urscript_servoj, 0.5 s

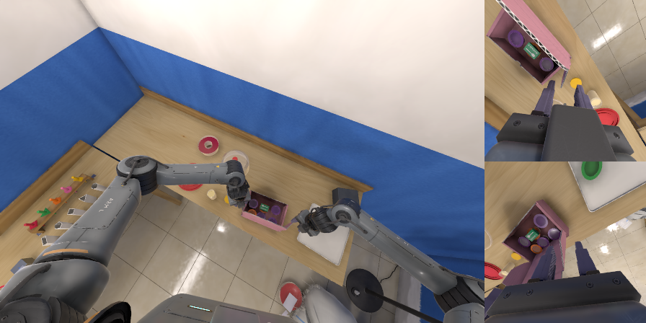R joints 32 56 -70 110 -66 -29 -9, 304 -238 236, -5 15 -99, -67 -74 -8, 39. L joints 58 20 -97 91 -69 -25 2, 358 43 234, -5 -7 -100, -42 91 -4, 40. Torso joints 735. Base. Head 10 66. Camera 219 10 1046, 40 7 -91, 17 -98 0
servoj([0.5619, 0.9720, -1.2132, 1.9185, -1.1435, -0.5108, -0.1533]) # right
rq_move(149) # right
servoj([1.0191, 0.3422, -1.6913, 1.5833, -1.2081, -0.4444, 0.0298]) # left
rq_move(146) # left
set_torso([0.735])
set_base([0.000, 0.000, 0.0000])
set_head([0.1759, 1.1507])

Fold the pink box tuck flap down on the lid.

servoj([0.1269, 1.3004, -1.2780, 2.0821, -0.0543, -0.4147, -0.6895]) # right
rq_move(246) # right
servoj([0.8732, 0.5427, -1.7707, 1.9758, -0.9055, -1.0663, 0.3936]) # left
rq_move(104) # left
set_base([0.000, 0.000, -0.0003])
set_head([0.1771, 1.1508])
